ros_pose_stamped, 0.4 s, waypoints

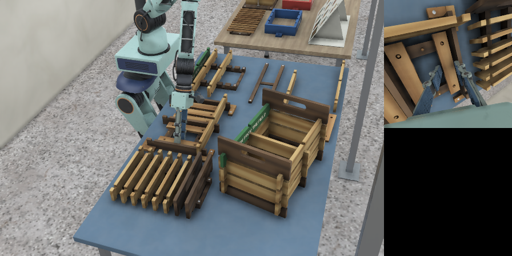R 300 -387 844, 1 -41 -91, 1 -91 41, 38. Base. Camera 898 -1630 1944, -32 73 -61, 93 35 -7
pose: {position: {x: 0.2996, y: -0.3867, z: 0.8438}, orientation: {x: 0.977, y: 0.008, z: 0.002, w: 0.211}}
gripper: {position: 0.0380}
base: {forward: 0.0000, left: 0.0000, turn_left: 0.000}

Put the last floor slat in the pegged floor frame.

pose: {position: {x: 0.3063, y: -0.3779, z: 0.8759}, orientation: {x: 0.978, y: 0.007, z: 0.006, w: 0.209}}
base: {forward: -0.0002, left: -0.0002, turn_left: 0.000}
